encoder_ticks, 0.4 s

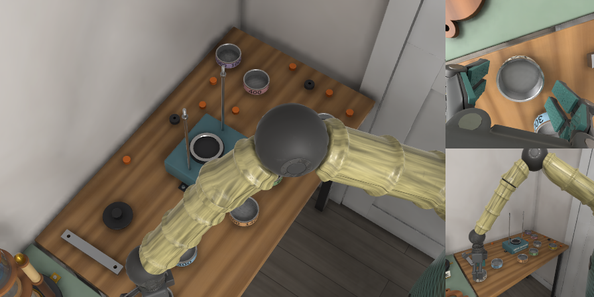R joints 126 -16 18 95 -12 -30 -6, 727 72 51, 0 0 -100, 63 -77 0, 99. Torso joints 608. Camera 444 425 1458, 16 -49 -86, -95 -32 0
3478,1870,2253,3125,1914,1702,1979,99,608

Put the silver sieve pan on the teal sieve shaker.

3454,1862,2243,3117,1911,1720,1981,68,608
